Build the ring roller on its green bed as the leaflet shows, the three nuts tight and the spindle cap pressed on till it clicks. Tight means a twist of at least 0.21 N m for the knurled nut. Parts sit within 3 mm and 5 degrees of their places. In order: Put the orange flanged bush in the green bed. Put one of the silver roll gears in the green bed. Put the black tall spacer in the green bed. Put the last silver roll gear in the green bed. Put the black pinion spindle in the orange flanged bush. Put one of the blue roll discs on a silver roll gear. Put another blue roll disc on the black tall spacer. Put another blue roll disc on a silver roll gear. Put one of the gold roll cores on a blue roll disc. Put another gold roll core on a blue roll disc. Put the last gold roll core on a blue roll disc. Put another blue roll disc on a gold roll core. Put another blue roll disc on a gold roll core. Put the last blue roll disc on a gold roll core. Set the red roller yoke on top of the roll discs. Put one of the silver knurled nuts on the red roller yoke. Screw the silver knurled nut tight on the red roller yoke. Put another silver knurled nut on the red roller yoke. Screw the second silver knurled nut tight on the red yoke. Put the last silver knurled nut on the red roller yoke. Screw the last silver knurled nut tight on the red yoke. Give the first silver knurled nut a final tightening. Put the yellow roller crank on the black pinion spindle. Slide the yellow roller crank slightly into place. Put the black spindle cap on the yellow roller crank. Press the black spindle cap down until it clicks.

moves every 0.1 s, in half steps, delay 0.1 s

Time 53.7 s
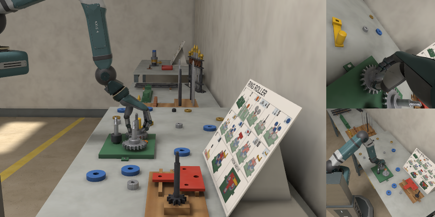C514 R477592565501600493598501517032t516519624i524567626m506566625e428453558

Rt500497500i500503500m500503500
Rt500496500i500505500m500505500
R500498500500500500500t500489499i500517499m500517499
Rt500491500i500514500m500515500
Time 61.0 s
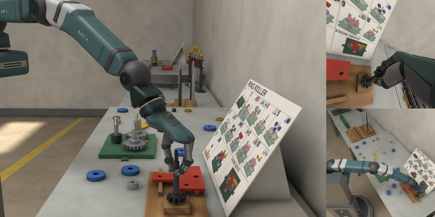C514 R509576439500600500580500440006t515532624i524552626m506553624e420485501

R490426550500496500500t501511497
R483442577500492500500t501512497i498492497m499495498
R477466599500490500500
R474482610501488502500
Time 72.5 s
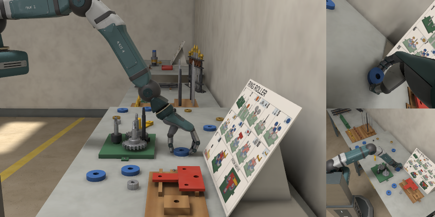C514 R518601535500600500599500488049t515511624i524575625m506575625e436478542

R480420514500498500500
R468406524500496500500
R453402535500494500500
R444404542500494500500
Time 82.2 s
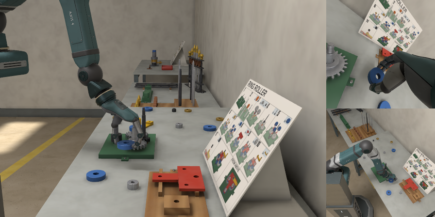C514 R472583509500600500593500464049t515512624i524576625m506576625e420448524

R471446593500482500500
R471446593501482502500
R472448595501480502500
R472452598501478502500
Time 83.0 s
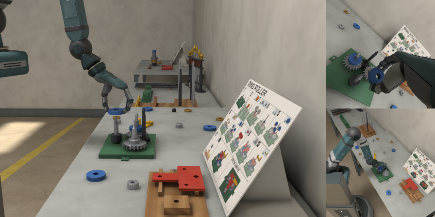C514 R460567545500600500600500490049t515512624i524576625m506576625e409429545

R490520538501490502500
hold
R500502507
hold
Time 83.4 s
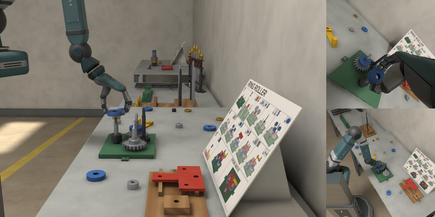C514 R458571552500600500600500496049t515512624i524576625m506576625e412432550

hold
hold
R501508502
R502518503
R504528502
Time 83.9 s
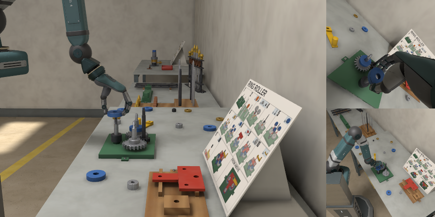C514 R458572552500600500600500496049t515512624i524576625m506576625e413432550

R503532501
R500538500
R500542500
R500546500
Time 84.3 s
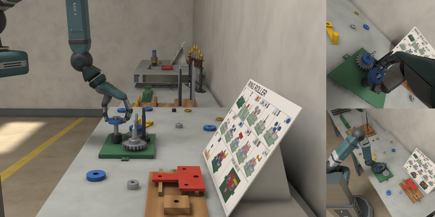C514 R459579552500600500600500496049t515512624i524576625m506576625e418438550

R498544501
R500534500
R500522500
R500510500
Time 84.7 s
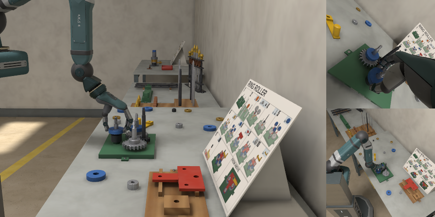C514 R459588552499600500600501496049t515512624i524576626m506576625e424446550

hold
hold
R500500500t500513499i499494499m500494499
Rt500504500i500498500m500498500
R500498500t500499500i500501500m500501500
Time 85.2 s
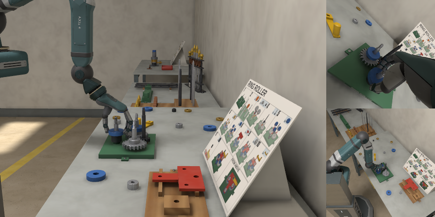C514 R459589552500600500600500496049t515512625i524576625m506576625e425448549

Rt500497500i500503500m500503500
Rt500495500i500505500m500505500
Rt500491500i500512500m500512500
Rt500495500i500510500m500510500
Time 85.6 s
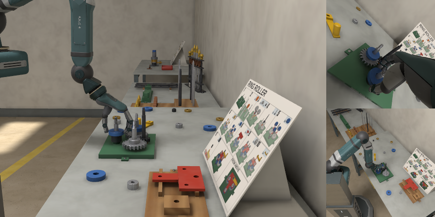C514 R459589552500600500600500496057t515508625i524580626m506580625e425448549

Rt500499500i500506500m500506500
R500496500
R500474500
R500448500
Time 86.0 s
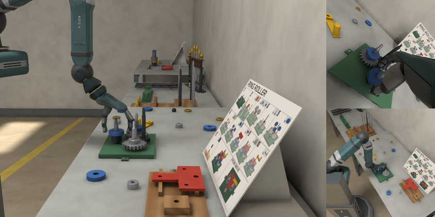C514 R459588552500600500600500496068t515505625i524589626m506588625e425448549

R499422498
R497412490500502500500
R495432459500512500500
R491462426500520500500
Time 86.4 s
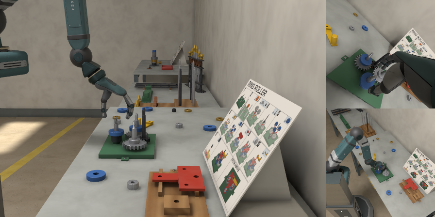C514 R459572551500600500600500495068t515505625i524589626m506588625e415435549

R492500403500526500500
R492526396500528500500
R490540392500528500500
R489542390498528501500
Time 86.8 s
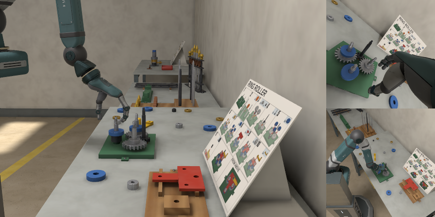C514 R457573532500600501597500477068t515505625i524589626m506588625e412433540

R488542389498528501500
R488540389500528500500
R488540389499526498500
R487540391497524499500
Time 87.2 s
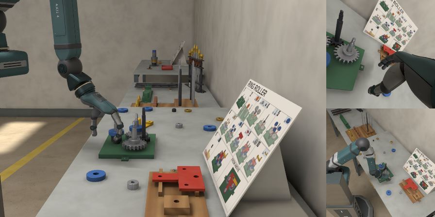C514 R455582510500600501591501458068t515505625i524589626m506588625e415441526

R487538399498522501500
R489534409500520500500
R491526426499516498500
R493518444497510499500
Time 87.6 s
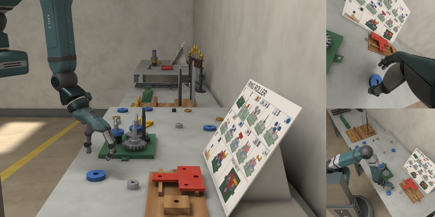C514 R453589491500600501583500445068t515505625i524589626m506588625e414449513

R493510469498506501500
hold
R499500498
hold
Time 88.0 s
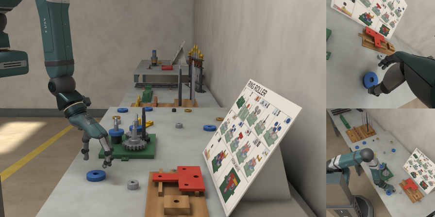C514 R452591486500600500581500442068t515505625i524589626m506588625e413452509

R499502498
R499516498
R499532498
R499540498
R498540501
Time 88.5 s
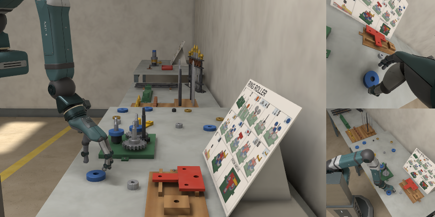C514 R452594485500600500581500442068t515505625i524589626m506588625e415455507

R500532500
R500522500
R500512500
hold
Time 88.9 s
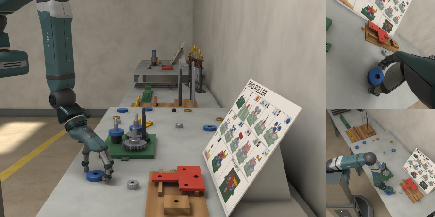C514 R452601485500600500581500442068t515505625i524589626m506588625e417461506

hold
hold
Rt500504500i500496500m500495500
hold
Rm500495500
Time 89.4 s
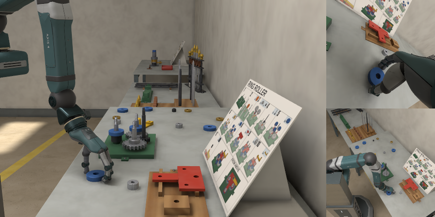C514 R452601485500600500581500442064t515507625i524587626m506586626e417461506

Rt500504500i500496500m500495500
Ri500496500m500495500
Rt500504500i500496500m500495500
Rt500504500i500495500m500495500
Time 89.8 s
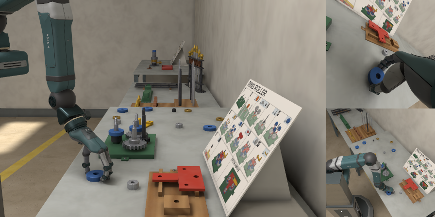C514 R452601485500600500581500442055t515510625i524582626m506580626e417461506

Rt500499500i500495500m500495500
Ri500494500m500499500
Ri500494500
Rt500501500i500499500m500499500
Rt500508499i499497499m500496499
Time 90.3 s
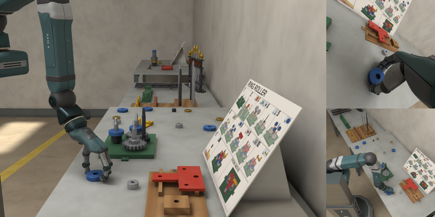C514 R452601485500600500581500442052t515509625i524576626m506577626e417461506

Rt501515499i499495499m500493498
Rt501518498i499492498m500492497
R501486502m500492498
R503464505t501517498i499491499m500491498
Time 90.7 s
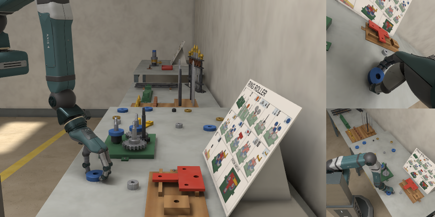C514 R452601485500600500581500442049t515511624i524576625m506576625e417461506

R509444520500496500500
R516432539500490500500
R525434559500484500500
R535440575500480500500
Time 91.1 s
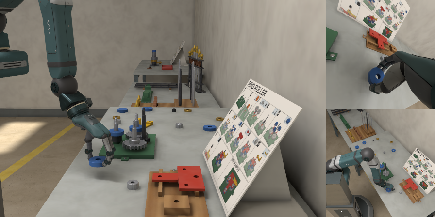C514 R455590490500600500584500446049t515511624i524576626m506576625e415453510

R539448586500478500500
R541450590500476500500
R540450592500476500500
R540450592500476500500
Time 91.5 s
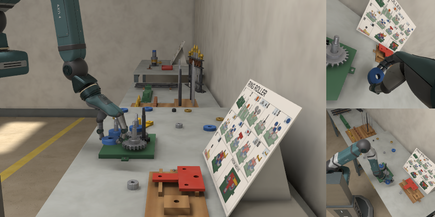C514 R462580507500600499592500460049t515511624i524576626m506575625e415442523

R540450592502478499500
R540450592502478499500
R540460588500478500500
R536476581500480500500
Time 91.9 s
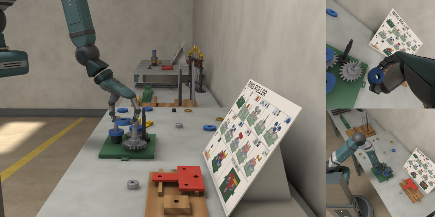C514 R471569527500600499597500477049t515511624i524576626m506575625e412434538

R531496568501484502500
R523512551502488499500
R513518534
R506512518502498499500
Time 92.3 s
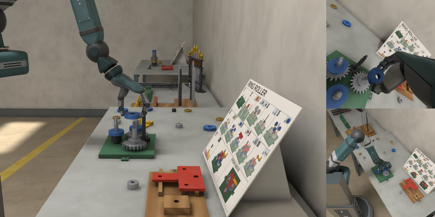C514 R475570537500600500599500486049t515511624i524576626m506575625e414435542

hold
hold
hold
R500508500501500502500
R501518502502502503500
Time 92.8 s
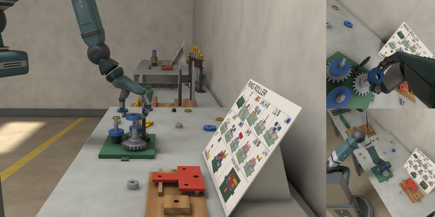C514 R476571539500600500599500486049t515511624i524575626m506575625e416436543

R501528502
R500532500
R499538498
R500542500
